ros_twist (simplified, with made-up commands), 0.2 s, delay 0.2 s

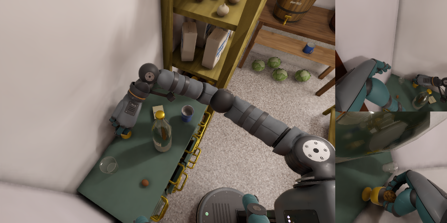R 596 -326 1086, 54 -9 -84, 17 99 0, 24, tips 16 27 124, 24 65 125, 6 67 125, -10 41 62, -22 40 56. L 393 -51 1443, 16 -63 -76, -97 -23 -2, 96, tips 15 12 123, 21 -106 124, 4 -106 125, -13 -107 122, -28 -104 102. Camera 422 -57 1654, 2 -50 -87, -100 -1 -1

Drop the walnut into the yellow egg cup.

right_twist: {linear: {x: 0.002, y: -0.003, z: 0.012}, angular: {x: 0.00, y: 0.00, z: 0.00}}
right_gripper: {position: 0.028}
right_thumb: {thumb_x: 0.005, thumb_y: -0.006, thumb_z: 0.000}
right_index: {index_x: 0.001, index_y: 0.016, index_z: 0.001}
right_middle: {middle_x: 0.000, middle_y: 0.017, middle_z: 0.002}
right_ring: {ring_x: 0.000, ring_y: 0.000, ring_z: 0.000}
right_little: {little_x: 0.000, little_y: 0.000, little_z: 0.000}
left_twist: {linear: {x: 0.000, y: 0.000, z: 0.000}, angular: {x: 0.00, y: 0.00, z: 0.00}}
left_gripper: {position: 0.096}
left_thumb: {thumb_x: 0.000, thumb_y: 0.000, thumb_z: 0.000}
left_index: {index_x: 0.000, index_y: 0.000, index_z: 0.000}
left_middle: {middle_x: 0.000, middle_y: 0.000, middle_z: 0.000}
left_ring: {ring_x: 0.000, ring_y: 0.000, ring_z: 0.000}
left_little: {little_x: 0.000, little_y: 0.000, little_z: 0.000}
